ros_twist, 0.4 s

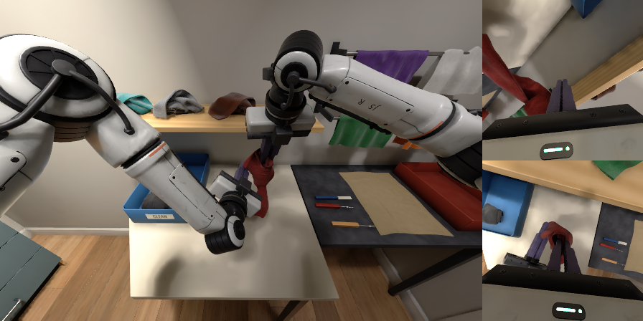R 516 -72 306, 37 3 -93, 9 -100 0, 8. L 565 -10 234, 97 -16 -16, 22 81 54, 3. Base. Head 0 38. Camera 156 0 576, 79 0 -61, 0 -100 0

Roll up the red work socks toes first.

right_twist: {linear: {x: 0.000, y: 0.000, z: 0.000}, angular: {x: 0.00, y: 0.00, z: 0.00}}
right_gripper: {position: 0.007}
left_twist: {linear: {x: 0.000, y: 0.000, z: 0.000}, angular: {x: 0.00, y: 0.00, z: 0.00}}
left_gripper: {position: 0.000}
cmd_vel: {linear: {x: 0.000, y: 0.000}, angular: {z: 0.000}}
head: {pan: 0.00, tilt: 0.00}
